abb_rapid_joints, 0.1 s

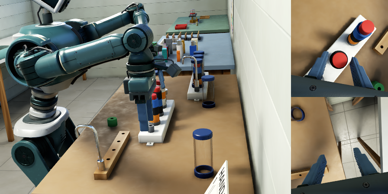R joints 103 61 -88 56 -92 104 -6, 503 -538 237, 2 0 -100, 1 -100 0, 58. L joints 110 39 -112 120 -92 47 22, 428 42 155, 25 -43 -87, -87 -49 0, 47. Torso joints 417. Base. Camera 695 -1429 588, -20 93 -30, 98 18 -8
T_ROB_R: MoveAbsJ [102.9,61.4,-87.6,56.2,-92.1,103.7,-5.7], vmax, fine, tool0;
T_ROB_R: g_MoveTo 58.4;
T_ROB_L: MoveAbsJ [110.3,38.9,-112.1,119.8,-91.6,46.6,21.6], vmax, fine, tool0;
T_ROB_L: g_MoveTo 46.7;
Set_torso [416.5];
Set_base [0.0,0.0,0.0];

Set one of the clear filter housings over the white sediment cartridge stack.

T_ROB_R: MoveAbsJ [102.8,61.3,-87.7,56.1,-92.1,103.6,-5.7], vmax, fine, tool0;
T_ROB_L: MoveAbsJ [112.3,40.0,-109.9,117.0,-85.2,50.6,17.4], vmax, fine, tool0;
T_ROB_L: g_MoveTo 52.7;
